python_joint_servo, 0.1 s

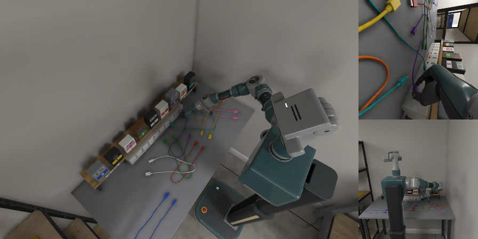R joints 64 53 -104 75 -5 17 11, 614 -220 37, 73 2 -69, -6 100 -4, 5, tips 15 32 124, 17 60 126, 7 45 62, -10 43 55, -22 42 51. Torso joints 810. Base. Camera 175 398 1119, 33 -44 -83, -79 -61 0
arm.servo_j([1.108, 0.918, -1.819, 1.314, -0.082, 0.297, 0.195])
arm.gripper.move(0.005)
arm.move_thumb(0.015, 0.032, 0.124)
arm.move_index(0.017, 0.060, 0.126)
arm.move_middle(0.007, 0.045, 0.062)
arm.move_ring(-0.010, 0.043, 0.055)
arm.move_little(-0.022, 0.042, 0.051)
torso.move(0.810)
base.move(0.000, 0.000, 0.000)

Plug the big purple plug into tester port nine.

arm.servo_j([1.108, 0.916, -1.818, 1.310, -0.082, 0.298, 0.194])
arm.gripper.move(0.000)
arm.move_thumb(0.016, 0.050, 0.118)
arm.move_index(0.019, 0.041, 0.118)
arm.move_middle(0.007, 0.045, 0.063)
arm.move_ring(-0.011, 0.044, 0.055)
arm.move_little(-0.021, 0.041, 0.052)
